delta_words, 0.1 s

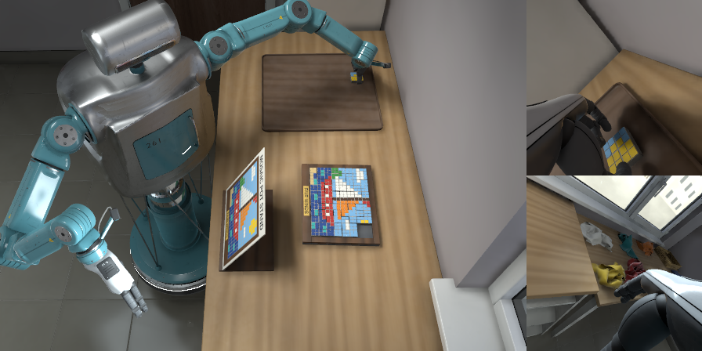R -332 1069 428, 0 100 0, 65 0 -76, 96, tips 15 -12 123, 21 106 124, 4 106 125. L 339 1276 1363, 0 100 0, 0 0 -100, 32, tips 16 -15 108, 16 -79 109, 7 -44 74. Base. Camera 1299, -1 82 58, 100 2 0

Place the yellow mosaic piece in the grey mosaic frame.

R right 0 L down 1 tipaway 0 close 1t500500500i500500500m500500499 B500500500
